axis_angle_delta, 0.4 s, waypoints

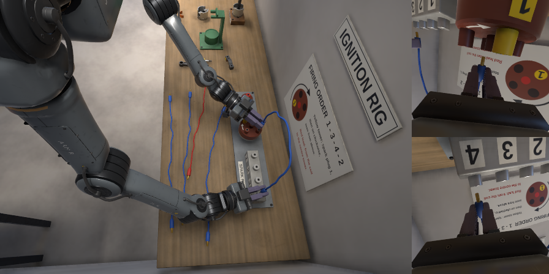R 506 -280 133, 93 31 -21, -32 95 0, 14. L 509 -17 159, 81 -54 -22, 55 83 0, 14. Base. Camera 263 -459 925, 4 43 -90, 100 4 6

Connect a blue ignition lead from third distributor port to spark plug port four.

right position: 0.1 0.2 -0.8; rotation: 0.40 -0.92 0.00 3.8; gripper: 0.0
left position: 0.0 0.1 -0.6; rotation: -0.71 -0.71 -0.01 0.5; gripper: 0.0
base: 0.0 0.0 0.0
